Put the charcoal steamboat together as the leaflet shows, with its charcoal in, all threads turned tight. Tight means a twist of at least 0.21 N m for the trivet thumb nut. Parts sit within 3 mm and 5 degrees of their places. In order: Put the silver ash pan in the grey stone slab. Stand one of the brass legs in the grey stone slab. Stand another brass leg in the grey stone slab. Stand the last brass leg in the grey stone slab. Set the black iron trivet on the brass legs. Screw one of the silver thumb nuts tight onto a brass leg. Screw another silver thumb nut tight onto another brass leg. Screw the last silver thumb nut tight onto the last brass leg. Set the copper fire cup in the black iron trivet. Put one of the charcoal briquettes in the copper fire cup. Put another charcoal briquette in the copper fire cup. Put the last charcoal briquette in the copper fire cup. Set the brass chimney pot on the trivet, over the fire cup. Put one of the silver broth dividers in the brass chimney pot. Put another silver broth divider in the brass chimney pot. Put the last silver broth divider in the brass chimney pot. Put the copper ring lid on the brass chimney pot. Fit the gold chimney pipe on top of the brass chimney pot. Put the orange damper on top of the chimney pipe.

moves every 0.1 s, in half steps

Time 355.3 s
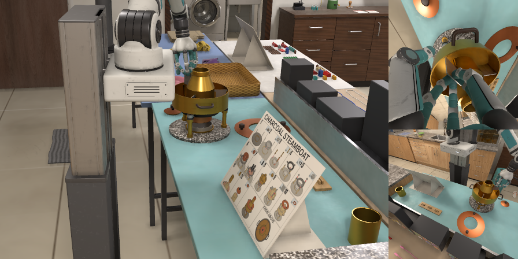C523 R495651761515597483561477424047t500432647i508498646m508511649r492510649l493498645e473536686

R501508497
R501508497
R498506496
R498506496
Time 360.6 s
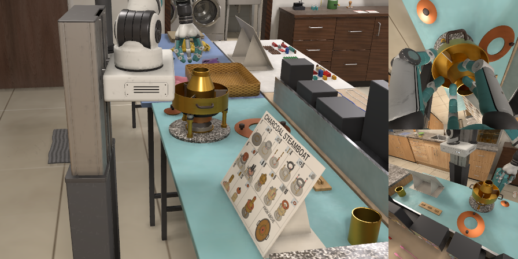C523 R500634763512598487554482418063t500439647i527491647m517523647r483523646l473491646e475527681

R606432468510532504500t500512500
R615452464512534504500t500511500
R620478460512534504500t500511500
R621498459510534504500t500511500
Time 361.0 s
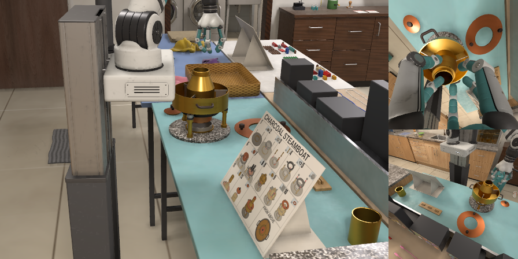C523 R524624756506600493533492406054t500453647i528491647m517523647r483523647l472491647e486520672

R615530459509534505500t500512500
R606556463509532507500t500512500
R588582468511528506500t500506500i499500500m499499500r501499500l501500500
R571600473511524506500t500504498i493503497m495494497r505494497l507502497
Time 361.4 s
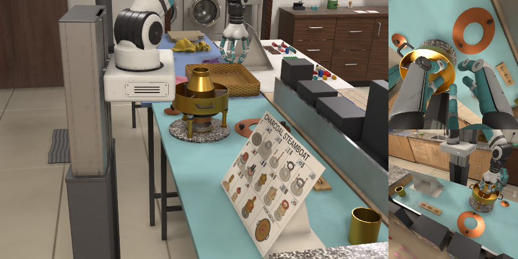C523 R544632750500600499513499401045t500466647i528491647m517523647r483523647l472491647e499526671

R549614478509522505500t500502500i500501500m500501500r500501500l499500500
R536622483509520505500t500501500i499500500m500500499r500500499l501500500
R523626488509516507500t500506499i494502498m496495498r503495498l506502498
R514628492510514509500t500511495i485504493m491487493r509488493l515505493
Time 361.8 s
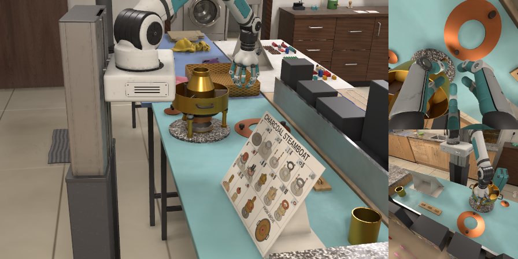C523 R555661746495600506495506400039t500469646i525492646m515521645r485521645l475492646e509540673

R507626495509514507500t500502500i503499501m502502501r498502501l497499501
R502624495509512505500t500498502
R500612496506506504500
R499596498
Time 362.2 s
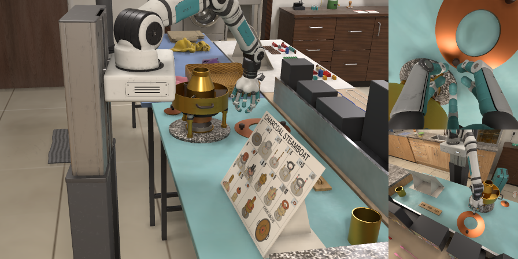C523 R557688745490599511487510401039t500472646i526492646m516522646r484522646l474491646e515559676

R497570499r499502501
R497544497
R497518499
R497504499
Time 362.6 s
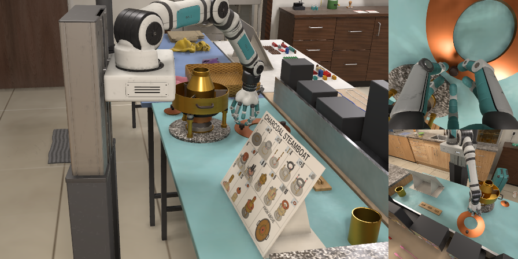C523 R557699745490599512487510401042t500471647i527491647m517523646r483523646l473491647e516569677

hold
hold
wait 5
R495510498500502500500t500504500i497501500m498498500r502497500l503501500
R493522499t500506500i495502500m497497500r503496500l505502500
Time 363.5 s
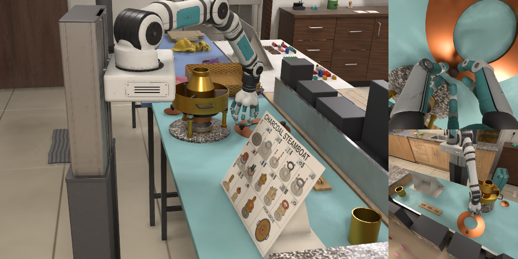C523 R557700745490599512487511401041t500472647i527491647m517523646r483523647l473491647e516570677

R493526499m497496500
R497520499t500506500i495502500m497496500r503496500l505502500
R497510497t500506500i495502500m497496500r503496500l505502500
Rt500505500i495501500m497496500r503496500l505502500
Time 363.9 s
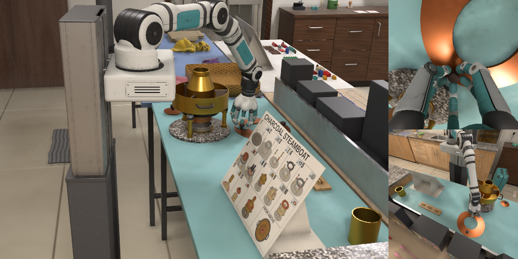C523 R556705746490599512486511402027t500480647i521494647m513518647r487518647l479493647e516574677

Rt500506500i495502500m497496500r503496500l505502500
R499498498t500506500i494502500m497496500r503496500l505501500
Rt500501500i499500500m497496500r503496500l505501500
Rm500500499r501499500l506502500
Rt500506497i494502497m497495497r503496497l505502497
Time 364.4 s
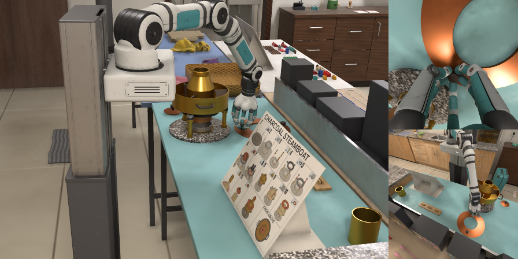C523 R556704746490599512486511402021t500482648i519494648m511516648r489515648l484495648e516574677

Rt500511495i487504494m494491494r506492494l510504494
R498498496500498500500t500512495i486505493m493489494r507491494l511504493
R499498487500488500500t500510495
R504498477500476500500
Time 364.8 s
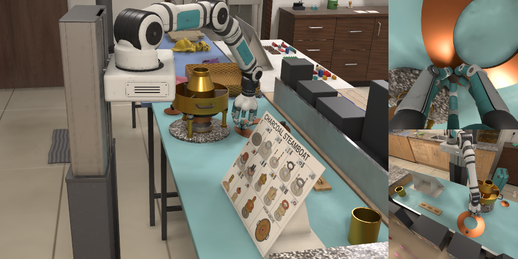C523 R556705745490599512490510401019t500484647i517495647m510516647r489514647l484495647e516574677

R512498465500458500500
R519496456500444500500t500510494i487504492m494488493r508490493l512504492
R526496453500436500500t500511494i485503492m494486492r510489492l514505491
R531498455500432500500t500509495i489501494m496488494r510492494l511505493
